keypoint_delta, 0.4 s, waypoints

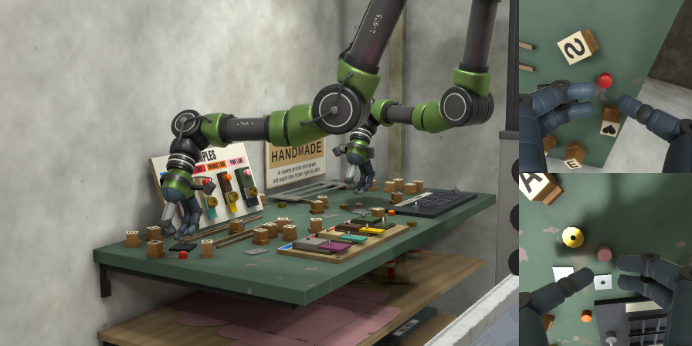R 279 388 2086, 3 100 4, 57 -5 82, 22, tips 0 -20 130, 12 19 130, -12 19 130. L -176 388 1576, 2 100 5, -42 5 -91, 22, tips 0 20 130, 12 -19 131, -12 -19 130. Base. Camera 435, 0 16 99, 100 1 0

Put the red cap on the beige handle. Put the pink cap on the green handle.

R499540500503499505498499498t500500500i500500500m500500500 L502540502503499503499500495t500500500i500500500m500501500 B500500500
